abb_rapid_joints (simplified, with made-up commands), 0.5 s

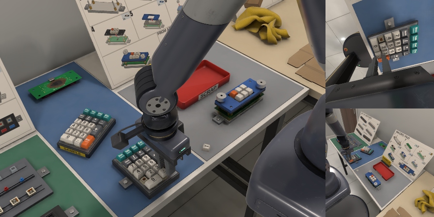R joints -40 42 110 -9 33 145, 330 200 850, -1 -12 -99, 99 -12 0, 15. Torso joints 539. Base. Camera -10 604 1477, 49 -57 -66, -76 -65 0
MoveAbsJ [-39.8,42.4,109.8,-9.2,33.1,144.7], v10, fine, tool0;
g_MoveTo 14.7;
Set_torso [539.5];
Set_base [0.0,0.0,0.0];

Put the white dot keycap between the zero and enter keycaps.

MoveAbsJ [-39.9,42.9,109.7,-9.4,32.7,145.1], v10, fine, tool0;
g_MoveTo 29.7;
